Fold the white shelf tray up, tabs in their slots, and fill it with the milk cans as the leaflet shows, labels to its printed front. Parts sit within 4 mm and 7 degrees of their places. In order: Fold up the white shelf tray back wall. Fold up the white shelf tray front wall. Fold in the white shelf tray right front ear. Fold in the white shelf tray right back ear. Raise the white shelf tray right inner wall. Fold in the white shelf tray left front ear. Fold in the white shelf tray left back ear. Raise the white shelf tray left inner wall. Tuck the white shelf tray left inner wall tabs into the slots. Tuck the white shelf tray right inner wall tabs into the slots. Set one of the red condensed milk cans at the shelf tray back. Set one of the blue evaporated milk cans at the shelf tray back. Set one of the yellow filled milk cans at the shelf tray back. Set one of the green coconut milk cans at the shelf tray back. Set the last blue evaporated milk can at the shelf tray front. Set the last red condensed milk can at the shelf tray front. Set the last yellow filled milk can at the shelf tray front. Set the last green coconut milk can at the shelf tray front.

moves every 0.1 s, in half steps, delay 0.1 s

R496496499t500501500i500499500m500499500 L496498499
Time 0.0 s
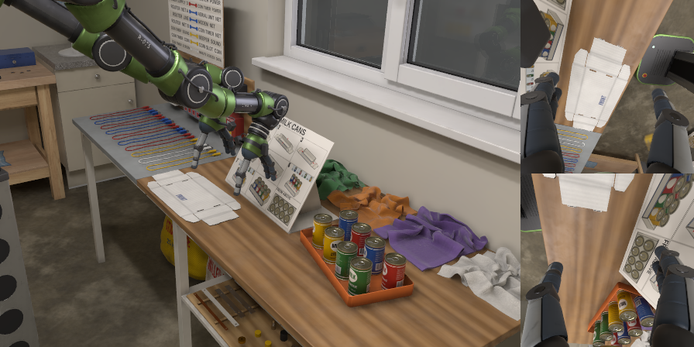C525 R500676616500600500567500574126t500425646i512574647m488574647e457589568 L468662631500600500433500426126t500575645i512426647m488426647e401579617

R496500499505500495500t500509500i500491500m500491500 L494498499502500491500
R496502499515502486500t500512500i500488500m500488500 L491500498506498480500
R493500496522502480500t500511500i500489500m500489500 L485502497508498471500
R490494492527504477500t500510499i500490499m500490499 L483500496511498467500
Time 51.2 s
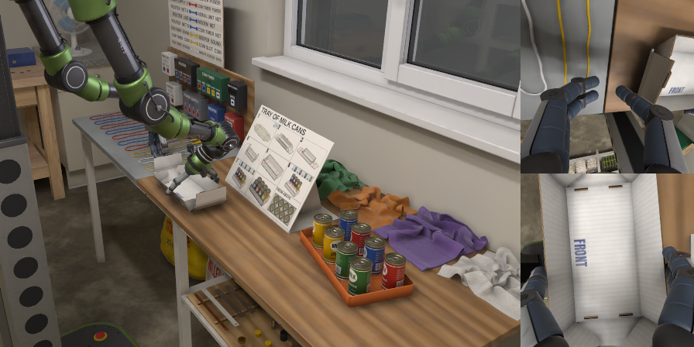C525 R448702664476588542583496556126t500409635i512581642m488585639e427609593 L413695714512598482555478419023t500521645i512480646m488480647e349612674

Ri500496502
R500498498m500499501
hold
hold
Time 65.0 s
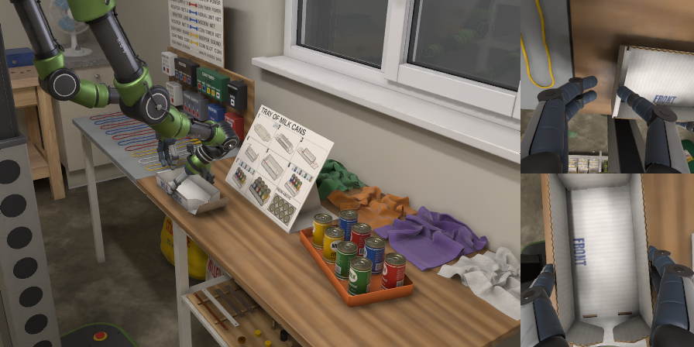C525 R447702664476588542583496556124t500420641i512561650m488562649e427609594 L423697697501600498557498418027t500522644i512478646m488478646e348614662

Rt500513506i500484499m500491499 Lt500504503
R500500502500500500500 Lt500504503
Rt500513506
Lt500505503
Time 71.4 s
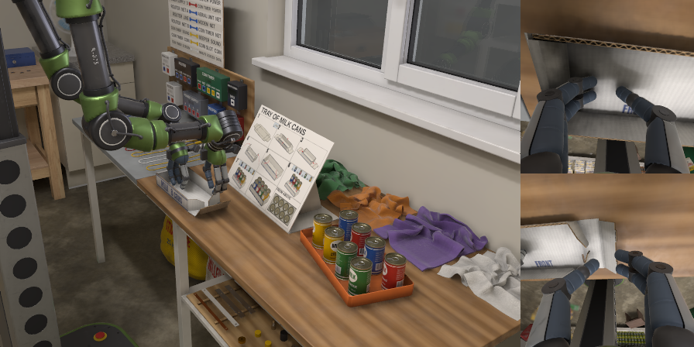C525 R470687628497600505556506418023t500479646i512519647m488520646e409616569 L434707680499600502557503418026t500521644i512478646m488477646e355613661

R542518443508500506500 Lt500497500i500504499m500504499
R542526445510500508500
R539538448512500509500
R531550458515500511500 L493526504i500504500m500504500
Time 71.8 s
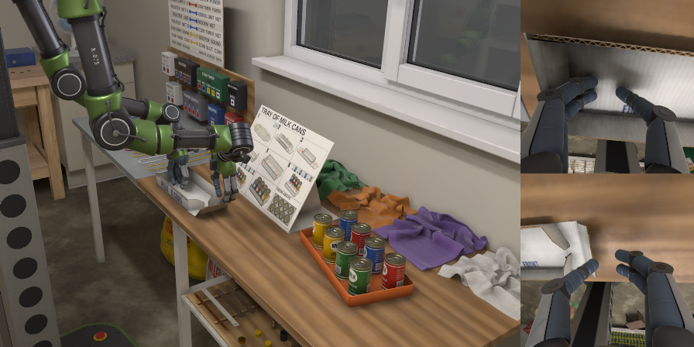C525 R477691619493599511556513418023t500479646i512519647m488520647e413616569 L434707679499600502557503418024t500520643i512479645m488479645e355613661

R524560470515500511500 Lt500496500
R513562485512500509500 Li500504500m500504500
R507558496510500506500
R500550502507500504500 Lt500498501i500501500
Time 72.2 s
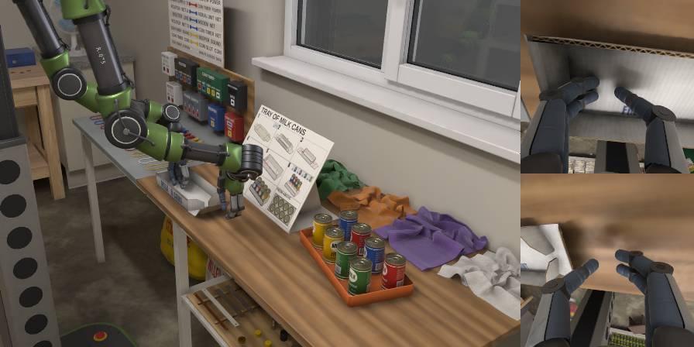C525 R480701615487597519555523420023t500479646i512520647m488520647e421614570 L435708680499600503557503418020t500518642i512481645m488481645e355613661

R497540505505500503500 Lt500500502i500500501m500500501
R497524505 Lt500501502i500499501m500499501
R497512505 Lt500502502
Lt500503502i500498501
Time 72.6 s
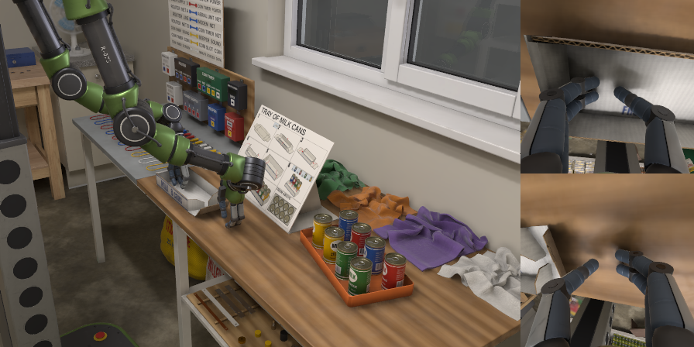C525 R480706615486597521555526420023t500479646i512519647m488520647e425614571 L435707680499600503557503418020t500518642i512481645m488481645e355613661

Lt500504502m500498501
Li500497501
Lt500504503
hold
Li500498501
Lt500503502
R499500504
Lt500504502
hold
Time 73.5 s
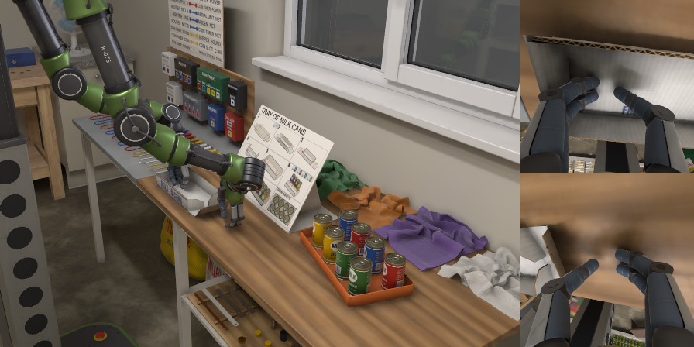C525 R479706615486597521555525420023t500479646i512519647m488520647e425614571 L435708680499600503557503418020t500518642i512481645m488481645e355613661

hold
R481494525 Lt500502502i500499501m500499501
R463486546
R455482554498502499500
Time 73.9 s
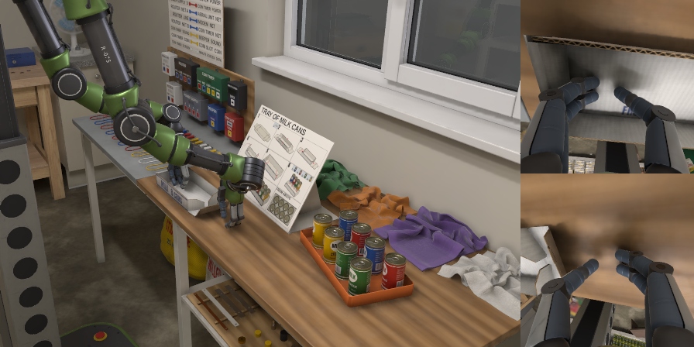C525 R478706617486597521555525420023t500479646i512520647m488520647e423614571 L435708680499600503557503418020t500518642i512481645m488481645e355613661

R461484550492502494500
R469496542485500489500
R474506539480500486500
R476512537481500488500t500499500
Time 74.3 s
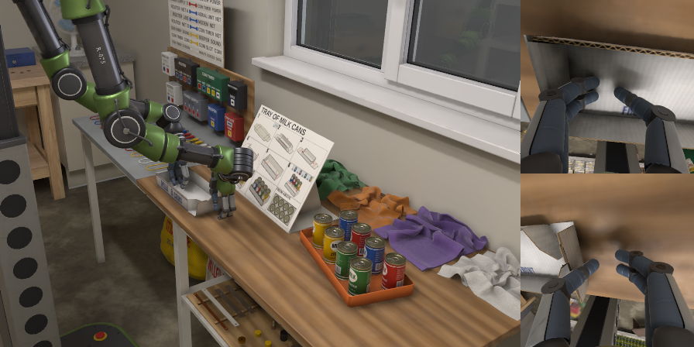C525 R472704625490598516555519419023t500480645i512520647m488520647e416615571 L435708680499600503557503418020t500518642i512481645m488481645e356613661

R478512536
R479504532498500499500
R480494529507500504500t500498500
R482486527515500511500
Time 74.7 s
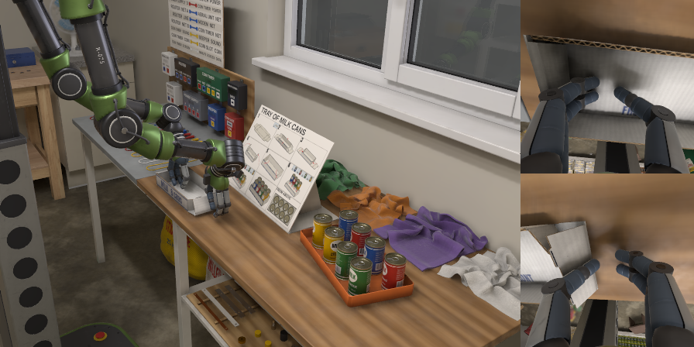C525 R469705630493599510556512418019t500484644i512520647m488520647e414616572 L435708680499600503557503418020t500518642i512481645m488481645e356613661

R483480525520500514500t500492503
R485472524525500517500t500490504
R485466524527500518500t500488504
R485462524527500518500t500489503
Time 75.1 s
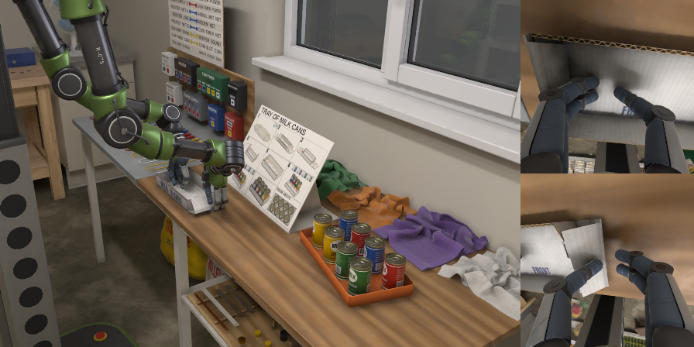C525 R466701634486597521554525420020t500483645i512520647m488520647e415615572 L435708680499600503557503418020t500518642i512481645m488480645e356613661

R483462525525500517500t500491502
R488472519517500512500
Rt500500499
Rt500505499
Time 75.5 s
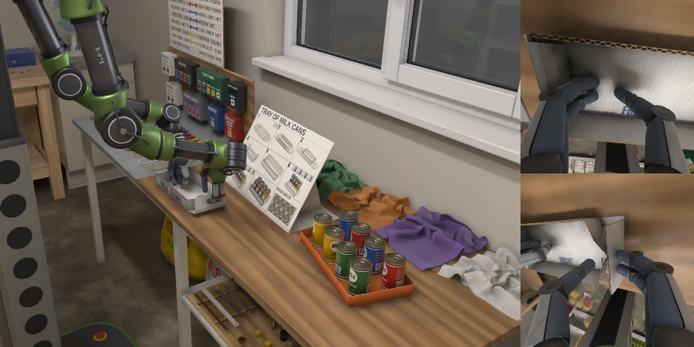C525 R464695637478592533551540424031t500473647i512520647m488520647e415616571 L435708680499600503557503418020t500518642i512481645m488481645e355613661

Rt500506499
Rm500499500
Rt500502499i500499499
R501492504497500497500
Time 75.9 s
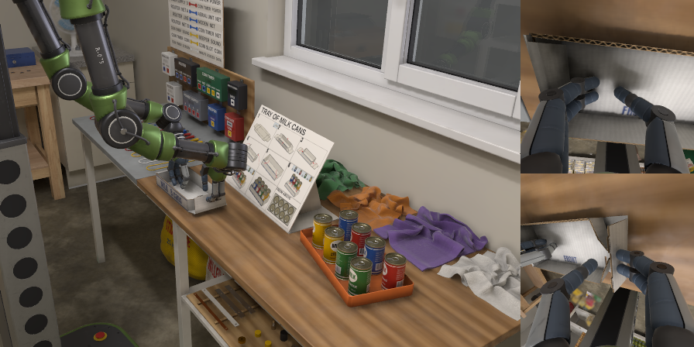C525 R463695638477591534551541424025t500478646i512521647m488521647e415615571 L435708680499600503557503418020t500518642i512481645m488481645e355613661

R501478504492500494500
R501464504483500490500
R497454507475500483500
R493460514469500481500
